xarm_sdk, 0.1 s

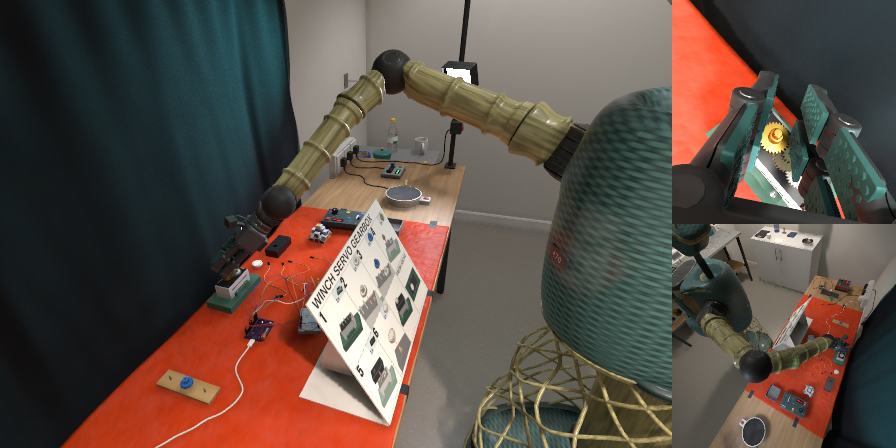R 946 -201 117, 71 19 -68, 26 -97 0, 22. Base. Camera 594 616 701, 5 -87 -50, -100 -3 -5
arm.set_servo_cartesian([946.1, -201.3, 117.1, 180.0, -47.4, 15.0])
arm.set_gripper_position(167)
base.move(0.0, 0.0, 0.0)

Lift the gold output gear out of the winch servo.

arm.set_servo_cartesian([945.9, -201.8, 113.8, 180.0, -47.5, 15.0])
base.move(0.1, 0.0, 0.0)
